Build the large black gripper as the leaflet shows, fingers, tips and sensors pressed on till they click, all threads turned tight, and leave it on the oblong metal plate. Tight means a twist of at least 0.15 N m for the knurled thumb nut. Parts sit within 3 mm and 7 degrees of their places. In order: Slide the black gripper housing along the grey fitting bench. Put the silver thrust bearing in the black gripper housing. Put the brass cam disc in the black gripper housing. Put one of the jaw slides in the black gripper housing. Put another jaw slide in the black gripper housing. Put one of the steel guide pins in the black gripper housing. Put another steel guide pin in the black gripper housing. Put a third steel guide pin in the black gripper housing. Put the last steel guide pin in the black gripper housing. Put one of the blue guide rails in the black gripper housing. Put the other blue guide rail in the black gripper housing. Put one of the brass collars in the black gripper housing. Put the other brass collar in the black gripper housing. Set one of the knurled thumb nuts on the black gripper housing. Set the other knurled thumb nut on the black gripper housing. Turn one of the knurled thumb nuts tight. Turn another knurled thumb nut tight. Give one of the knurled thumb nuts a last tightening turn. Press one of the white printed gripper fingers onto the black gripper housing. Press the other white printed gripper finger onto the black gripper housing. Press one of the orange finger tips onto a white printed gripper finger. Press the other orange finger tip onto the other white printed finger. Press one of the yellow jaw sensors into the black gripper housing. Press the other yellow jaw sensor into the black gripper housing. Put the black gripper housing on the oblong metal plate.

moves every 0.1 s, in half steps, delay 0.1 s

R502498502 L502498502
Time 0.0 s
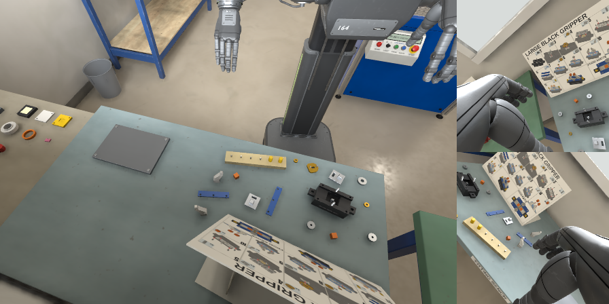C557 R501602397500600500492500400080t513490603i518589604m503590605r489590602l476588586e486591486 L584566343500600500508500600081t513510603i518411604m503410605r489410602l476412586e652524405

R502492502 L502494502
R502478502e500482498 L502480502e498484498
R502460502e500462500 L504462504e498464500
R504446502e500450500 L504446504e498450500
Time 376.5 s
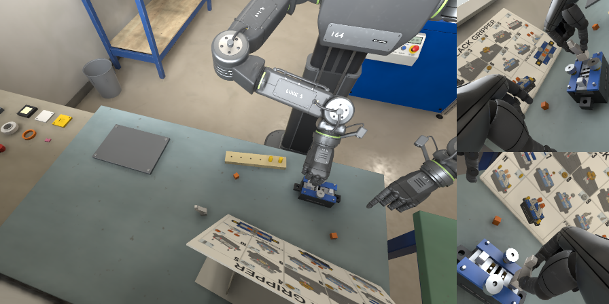C557 R557648323500600497467497406002t513528604i513548606m506538552r491535547l482534543e499592385 L594644307479597493587522544046t512501604i513421606m505463562r492466555l482467550e676557340

R498504500e503482492
R500508502e503482492
R500508502e505486492
R500508502e505486492
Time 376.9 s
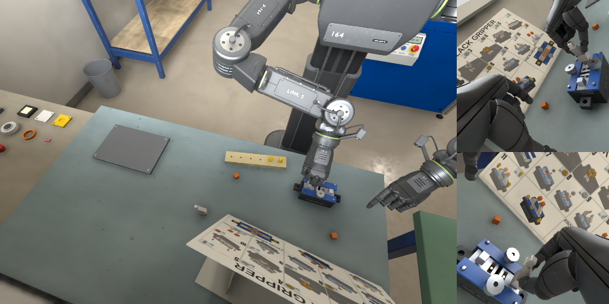C557 R557649323500600497466497406002t513528604i513548606m506538552r491535547l482534543e500589384 L594644307479597493587522544046t512501604i513421606m505463562r492466555l482467550e676557340

R498508502e504488494
Re504494496
hold
hold
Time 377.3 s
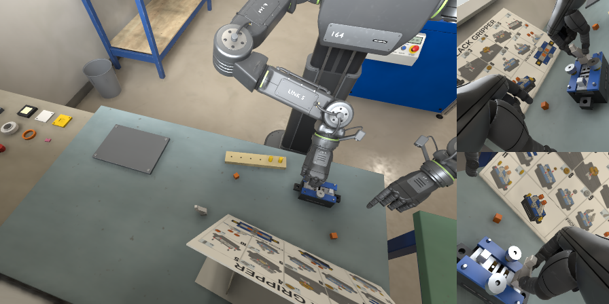C557 R557651323500600497466497406002t513528604i513548606m506538552r491535547l482534543e500588383 L594644307479597493587522544046t512501604i513421606m505463562r492466555l482467550e676557340

hold
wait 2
R498498504
hold
hold
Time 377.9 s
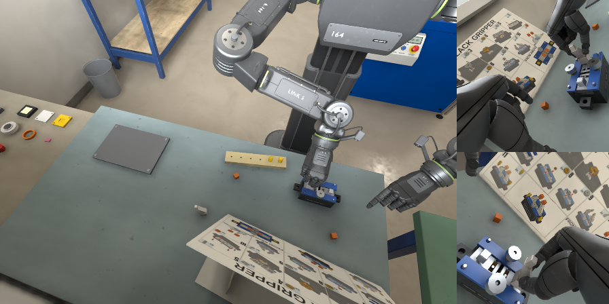C557 R557651323500600497466497406002t513528604i513548606m506538552r491535547l482534543e500588383 L594644307479597493587522544046t512501604i513421606m505463562r492466555l482467550e676557340

hold
R500504502t503515495i503485494r500501500l500501500e504494496
R500508502t503520492i504480491e506492494
R500512502i503479490e504488494
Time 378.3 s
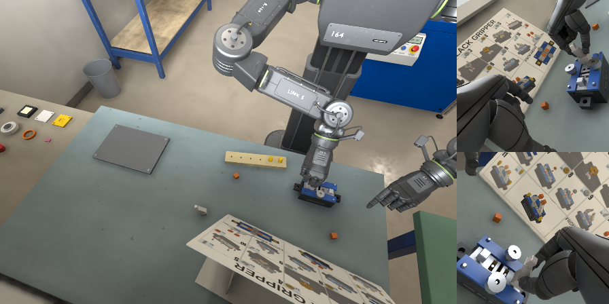C557 R557651323500600497466497406002t513528604i514548606m506538552r491536547l482535543e500587383 L594644307479597493587522544046t512501604i513421606m505463562r492466555l482467550e676557340

R500512502t503521492i503479490e507488491
R500512502r500500499e507488491
R500512504e509492491
R498516504e509492491
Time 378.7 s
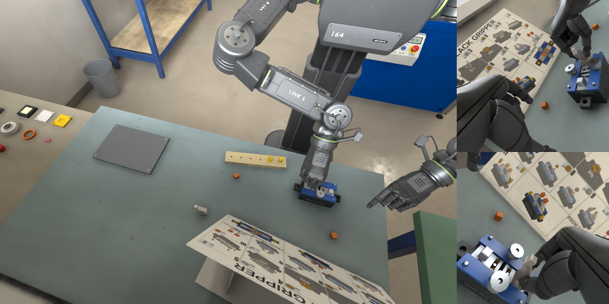C557 R557652323500600497466497406001t513529604i514547606m506538552r491536547l482535543e501585382 L594644307479597493587522544046t512501604i513421606m505463562r492466555l482467550e676557340

R498520502e506490494
hold
hold
hold
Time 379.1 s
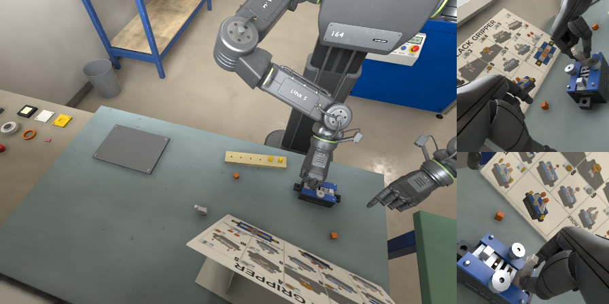C557 R557653323500600496466496406001t513529604i513547605m506538552r491536547l482535543e502582381 L594644308479597493587522544046t512501604i513421606m505463562r492466555l482467550e676557340

hold
R498510504t502519493i504481491
R498504504t502517494i503482493
R498498504t502516494i503483493
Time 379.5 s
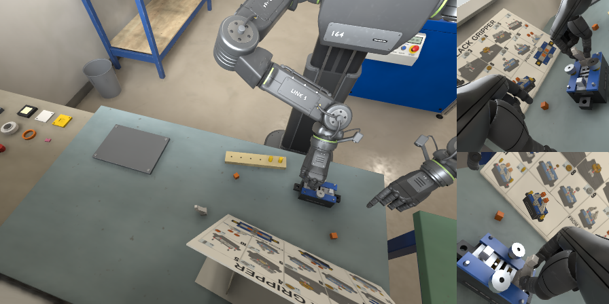C557 R557653323500600497466497406001t512529604i514547605m506538552r491536547l482535543e502582381 L594644307479597493587522544046t512501604i513421606m505463562r492466555l482467550e676557340

R498492504i503484493
Rt501515495i501484493
hold
Rt500514495
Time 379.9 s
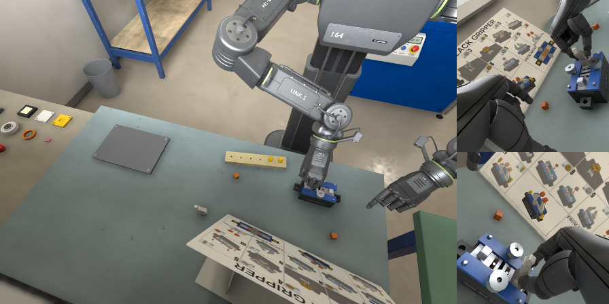C557 R556652323500600497466497406002t513528604i514547606m506538552r491536547l482535543e501582381 L594644307479597493587522544046t512501604i513421606m505463562r492466555l482467550e676557340

Ri502485494
R500496502
hold
R500498502
hold
R500500502t501507498i501493498
Rt501500500i500499500
Rt500499500i500501500
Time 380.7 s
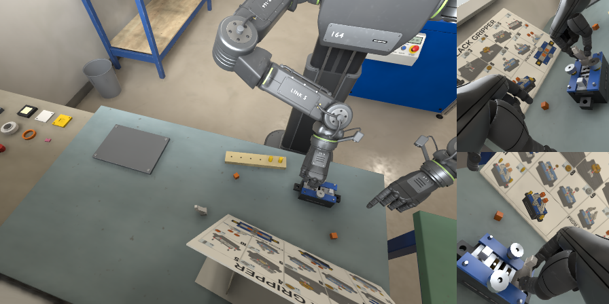C557 R557652323500600497466497406002t512528604i513548606m506538552r491536547l482535543e502582381 L594644307479597493587522544046t512501604i513421606m505463562r492466555l482467550e676557340

Rt500498500i500501500
Rt500498500i500502500
Rt500498500i500503500
Rt500493500i499509499m500499504r500499503l500498502
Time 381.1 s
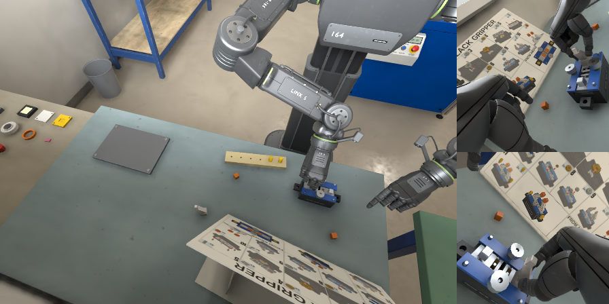C557 R557652323500600497466497406007t513525605i513550606m506538552r491536547l482535543e502582381 L594644307479597493587522544046t512501604i513421606m505463562r492466555l482467550e676557340

Rt500496500i499507499m500499503l500499502
Rm500499506r500499506l501498505
Rm500500503r500499504l501499503
R500490502r500500503l500500502e504488496
